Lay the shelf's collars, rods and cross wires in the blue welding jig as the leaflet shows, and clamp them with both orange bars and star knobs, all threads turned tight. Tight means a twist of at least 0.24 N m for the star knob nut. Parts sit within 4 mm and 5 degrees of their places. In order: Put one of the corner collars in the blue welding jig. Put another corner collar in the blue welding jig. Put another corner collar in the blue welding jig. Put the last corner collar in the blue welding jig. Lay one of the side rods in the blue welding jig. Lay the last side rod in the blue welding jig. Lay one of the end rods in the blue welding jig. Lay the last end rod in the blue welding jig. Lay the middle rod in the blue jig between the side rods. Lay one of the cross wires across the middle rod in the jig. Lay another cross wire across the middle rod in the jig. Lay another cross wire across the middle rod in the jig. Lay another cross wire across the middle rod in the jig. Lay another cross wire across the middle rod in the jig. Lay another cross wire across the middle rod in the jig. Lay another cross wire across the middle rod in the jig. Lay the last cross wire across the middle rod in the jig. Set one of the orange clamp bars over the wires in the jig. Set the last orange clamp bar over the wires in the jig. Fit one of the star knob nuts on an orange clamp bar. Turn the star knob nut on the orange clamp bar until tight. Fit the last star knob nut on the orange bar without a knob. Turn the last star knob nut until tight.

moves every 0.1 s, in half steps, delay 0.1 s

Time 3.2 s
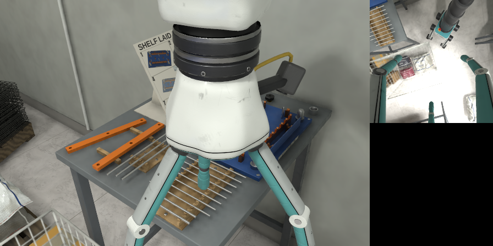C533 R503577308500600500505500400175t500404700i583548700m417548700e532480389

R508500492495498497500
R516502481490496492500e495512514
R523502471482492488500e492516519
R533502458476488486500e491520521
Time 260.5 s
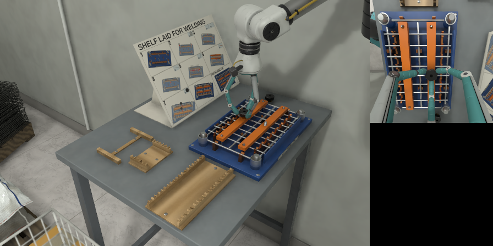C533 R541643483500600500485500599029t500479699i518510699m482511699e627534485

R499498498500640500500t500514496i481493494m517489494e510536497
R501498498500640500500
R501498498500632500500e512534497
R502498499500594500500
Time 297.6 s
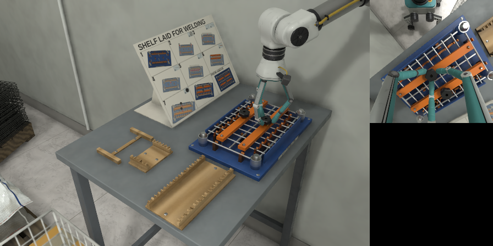C533 R556643471500600500411500546029t500479699i518510699m482511699e642536473

R501498498502640499500e507542496
R501498498502640499500
R501498498500640500500e509538496
R501498498500640500500e507538496
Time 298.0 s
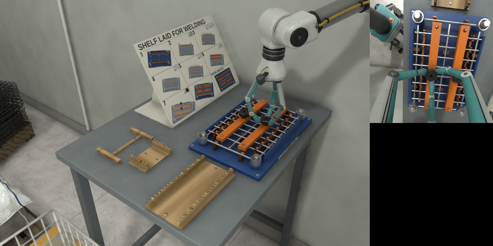C533 R556643471500600500474500597029t500479699i518510699m482511699e644542472

R501498498500638500500e507544494
R501498498500638500500e506546492
R501498498500640500500i482493494m514488494
R501498498502632499500e504542493
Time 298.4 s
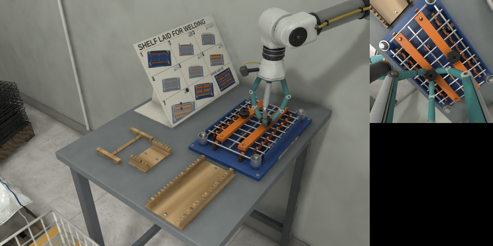C533 R556643471500600500553500585029t500479699i518510699m482511699e646550471

R501498498502594499500
R501498496500550500500
hold
hold
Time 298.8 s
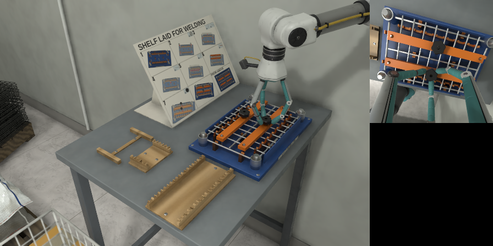C533 R556643471500600500583500556029t500479699i518510699m482510699e647553470

hold
R501498496500494500500t500509498i486494496m511492496
R501498496500490500500t500503499i495498499m504497499
R501498496500480500500t500499500i501500500m499500500
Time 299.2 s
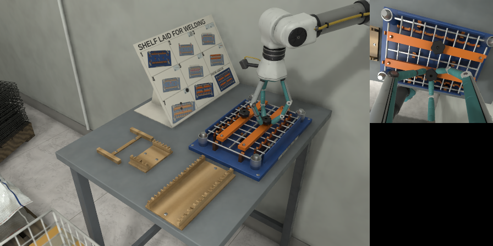C533 R556643471500600500582500557030t500478699i518510699m482510699e647553470

R499498496500468500500t500499500i501501500m499501500
R499498496500446500500t500499500i501501500m498501500e489486507
R499498498500424500500t500499500i501500500m498501500
R499498498500398500500t500499500m499501500e490472509
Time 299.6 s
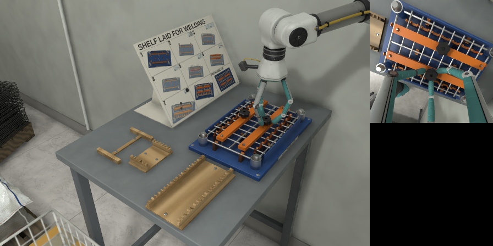C533 R556643471500600500564500577035t500476699i520512699m480511699e647550470

R499496498500378500500e485466512
R499496496500366500500e488468509
R499498496500362500500t500501500
R499498498500360500500e484466508
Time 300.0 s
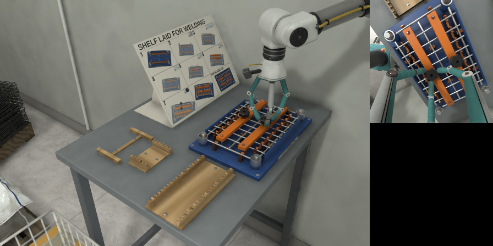C533 R556643471500600500494500600035t500476699i521512699m479512699e645544472

R499498498500360500500
R499498498500360500500e481468507
R499498498500360500500e481468507
R499498498500360500500e485472506
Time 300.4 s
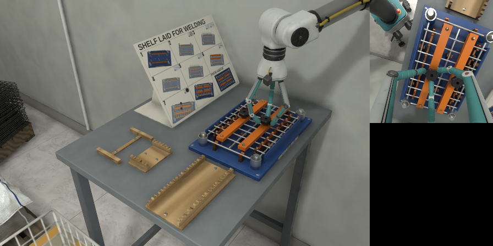C533 R556643471500600500423500563035t500476699i521512699m479512699e643538473

R499498498499362498500e479472508
R499498498499362498500t500499500i500501500m499501500
R499498496499362498500i501501500e481470507
R499498498498360501500
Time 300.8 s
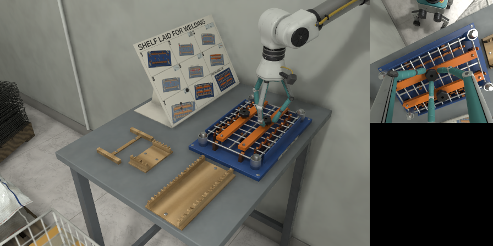C533 R556643471501600500401501487036t500476699i521512699m479512699e640532474

R499498496498360501500t500499500m499500500e483474505
R499498498500360500500m499500500e483474505
R499498498500360500500t500499500
R499498498500360500500m499501500e483474505
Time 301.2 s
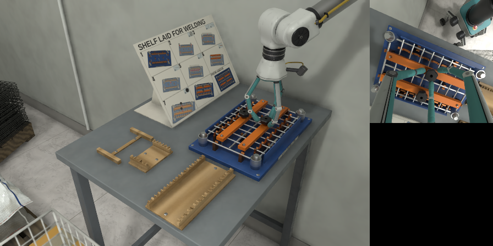C533 R556643471501600500443500418038t500475699i522513699m478512699e638527474

R499498498500360500500
R499498498500362500500e482478503
R501498498500362500500
R499498496500360500500e482478503
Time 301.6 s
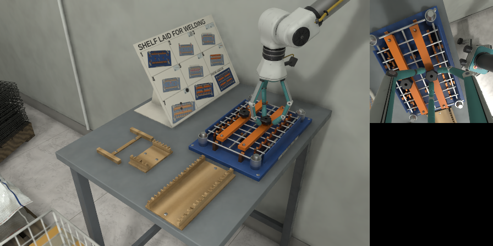C533 R556643471501600500522500402039t500474699i522513699m477513699e635522474

R499496496500360500500e482478503
R499498496500360500500
R501498498500368500500e480478501
R501498498500406500500
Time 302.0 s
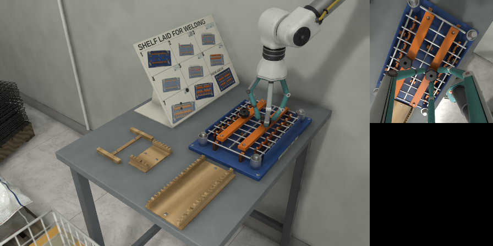C533 R556643471500600500586500449039t500474699i522513699m477513699e632517474

hold
R499498498500484500500
hold
hold
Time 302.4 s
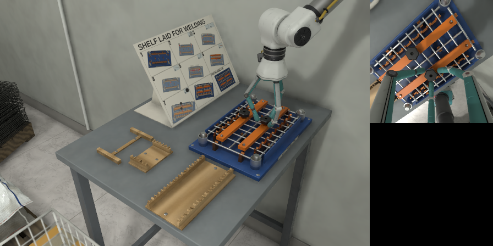C533 R556643471500600500595500469039t500474699i522513699m477513699e631516474

R499498498500506500500t500501500i498499500m502499500
R501496498500514500500t500504500i496498500m504498500
R501496498500524500500
R499498498500536500500t500504500i496498500m504498500e505512503
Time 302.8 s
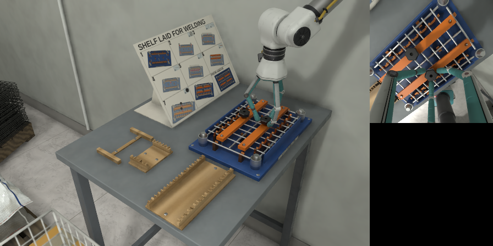C533 R556643471500600500593500463033t500477699i519511699m480512699e631516474

R499498496500552500500t500499500i496498500m504498500
R499498498500570500500t500501500i499500500m500499500e507520502
R501498498502596499500t500505499i492497498m506495498e509522502
R499500498502618499500t500511497i486493495m513491495
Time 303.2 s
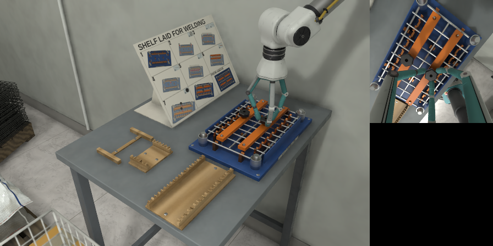C533 R556643471500600500572500431032t500477699i519510700m481512700e633518474

R499498496500632500500t500514496i482490493m518489493e513530503
R499498498500638500500e513532503
R499498498500640500500i483491494
R499498498502640499500m516489494e509532502
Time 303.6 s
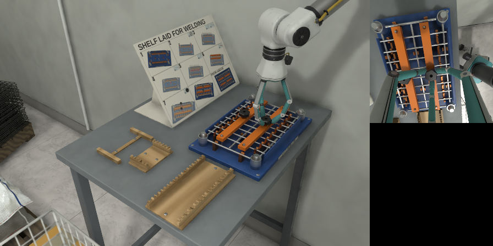C533 R556643471500600500502500400029t500479699i518509699m483512699e636523474

R499498498502640499500i482492494m516488494e513534501
R499498498502640499500
R499498498500640500500e515532500
R499498498500640500500e510536499
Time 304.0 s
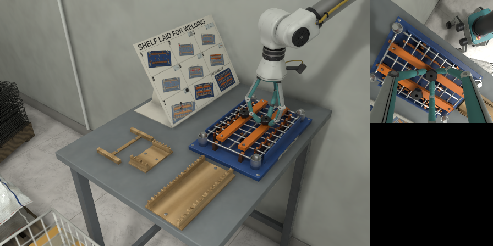C533 R556643471501600500427501431029t500479699i518510699m483512699e638528474

R499498498500640500500
R501498498502640499500e512534499
R501498498502640499500e514534498
R501498498502640499500e516538498
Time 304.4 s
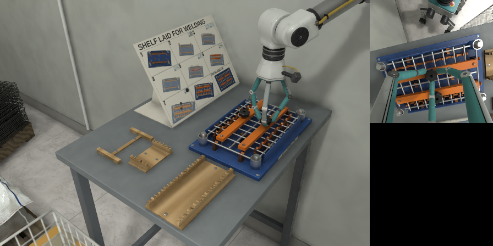C533 R556643471501600500400501507029t500479699i518509699m483512699e641534474

R502498499500638500500
R502498499500638500500e507536496
R502498499500640500500e511536495
R501498498502640499500e511544495
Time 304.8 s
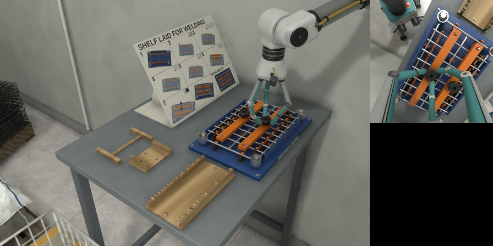C533 R556643471500600500437500578029t500479699i518509699m483512699e643540473

R501498498502640499500
R501498498502640499500e505538497
R501498498500640500500e509538494
R501498498500640500500e506546492
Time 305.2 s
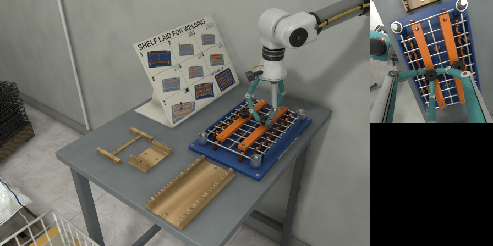C533 R556643471500600500515500599029t500479699i518509699m483512699e645546472

R501498498500640500500
R501498498502632499500e504544493
R501498498502594499500i481493493m515489494
hold
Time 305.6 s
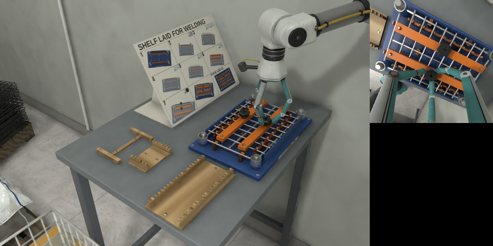C533 R556643471500600500579500562029t500479699i518509699m483512699e647553470

R501498498500516500500
hold
hold
R501498496500496500500t500509497i486495496m512492496
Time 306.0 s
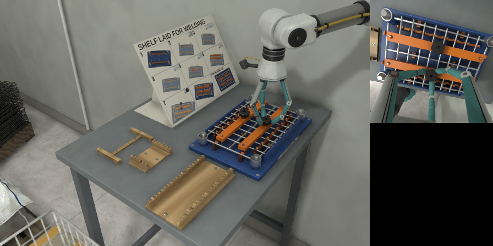C533 R556643471500600500583500556029t500479699i518509699m483512699e647554470

R501498496500490500500t500503499i495498499m504497499
R501498496500480500500t500499500i501500500m499500500
R501498496500468500500t500499500i501501500m499501500
R501498498500446500500t500498500i501501500m498501500e493482506
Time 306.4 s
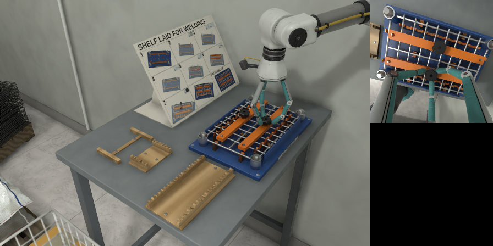C533 R556643471500600500578500563033t500477699i520511699m481512699e647552470

R499498498500424500500t500498500i501501500m498502500e489482507
R499498498500398500500
R499498498500378500500e483466513
R499498498500366500500t500501500e487464512
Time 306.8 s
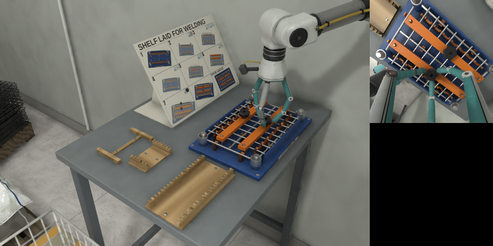C533 R557643471500600500534500594037t500475699i521512700m479514699e646547471

R497498497500362500500
R499496496500360500500i501500500e484464508
R499498496499360498500t500499500e484464510
R499498498499360498500i501501500m499500500e484470508
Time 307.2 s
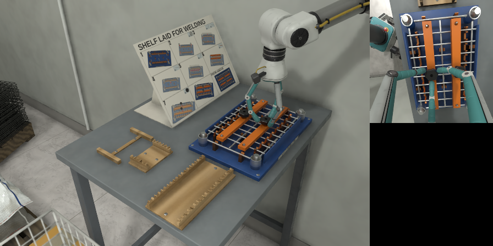C533 R556643471500600500454500589037t500476699i522512700m479514699e644541472

R499498498499362498500
R499498498498362501500e483468506
R499498498498360501500t500499501m499499501e487468505
R499498498498360501500e483476505
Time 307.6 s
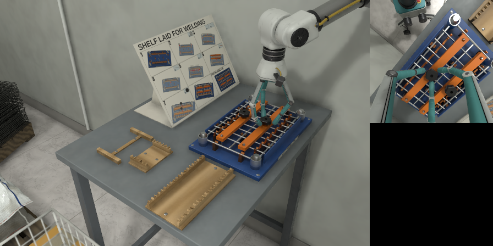C533 R556643471500600500404500527039t500474699i522513700m478514699e641535473

R499498498500360500500m499500500
R499498498500360500500e479472506
R499496496500360500500
R499498496500360500500e481474505
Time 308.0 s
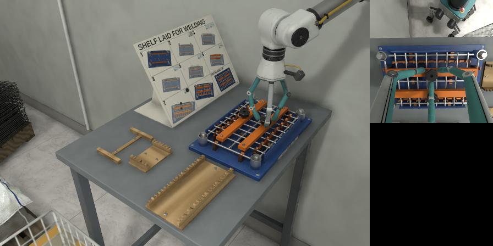C533 R556643471500600500415500447039t500474700i522513700m477513699e639529474

R501498498500362500500e478474504
R499498498500362500500e480478503
R499498498500362500500
R499498496500360500500e478474504
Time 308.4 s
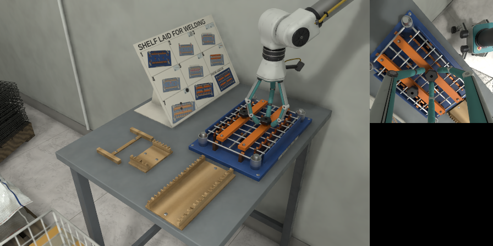C533 R556643471500600500481500402039t500474700i522513700m477513699e636524474

R501498498500360500500e480476503
R499498498500360500500e482478503
R499498498500360500500e480476503
R499498496500360500500e478476502
